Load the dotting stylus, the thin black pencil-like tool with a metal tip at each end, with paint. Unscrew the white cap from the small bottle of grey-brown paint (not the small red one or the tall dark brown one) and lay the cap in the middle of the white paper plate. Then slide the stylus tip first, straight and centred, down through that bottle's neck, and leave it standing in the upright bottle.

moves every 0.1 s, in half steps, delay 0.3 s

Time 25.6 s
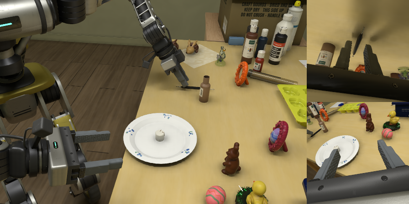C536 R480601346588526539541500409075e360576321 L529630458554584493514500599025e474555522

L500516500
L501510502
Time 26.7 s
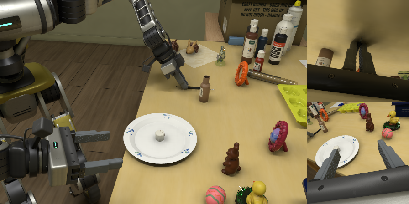C536 R480601346588526539541500409075e360576321 L530634458554584493514500599008e476555521

L500482500499500503500
L501464497498496505500
L502446493493488515500
L503430484485480529500e495506504
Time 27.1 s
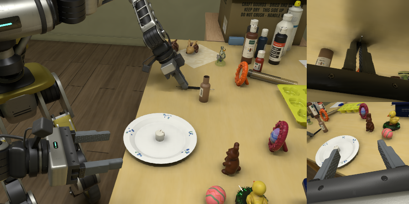C536 R480601346588526539541500409075e360576321 L530633458554584492514500599008e475555522

L506422481480476539500
L508420480479474541500
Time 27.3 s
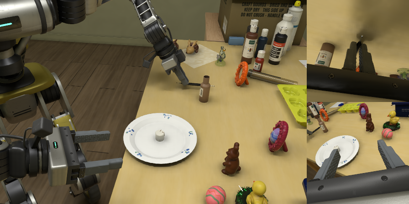C536 R480601346588526539541500409075e360576321 L530627457550587492510503599008e474554523

L512422481477472544500
L515424482477472544500
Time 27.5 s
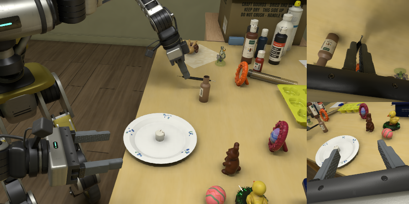C536 R479601346588526539541500409075e360576321 L530618455537592490500511599008e474556522

L517428483477474544500
L520430484477474542500
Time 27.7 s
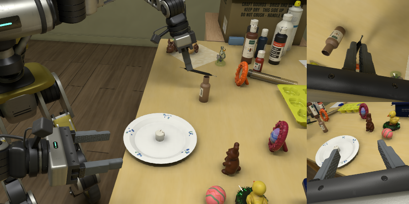C536 R480601346588526539541500409075e360576321 L532607453519597483483520596008e477557520

L523432486479472541500
L522438484479472543500
